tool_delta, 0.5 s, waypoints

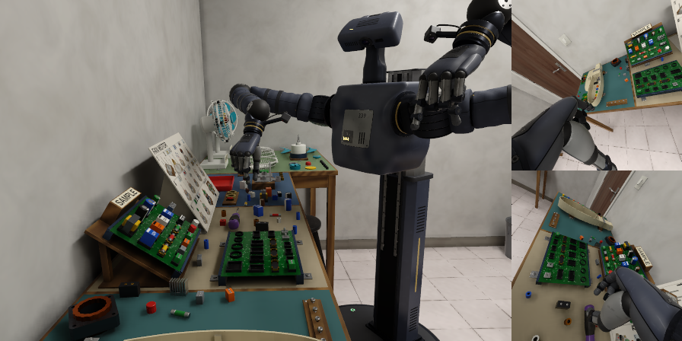R -20 241 999, 5 100 -2, -49 0 -87, 14, tips 15 27 124, 15 68 125, 7 44 74, -10 40 66, -22 39 60. L 331 57 638, 0 100 0, 88 0 47, 72, tips 15 12 123, 15 -106 124, 6 -44 75, -10 -40 66, -22 -39 60. Base. Camera 401, -1 21 98, 100 3 0

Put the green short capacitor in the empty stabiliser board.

R400446514502518565501t500501500i500500500m500500500r500500500l500500500 L500500500500500500499t500500500i500500500m500501500r500500500l500500500 B500500500
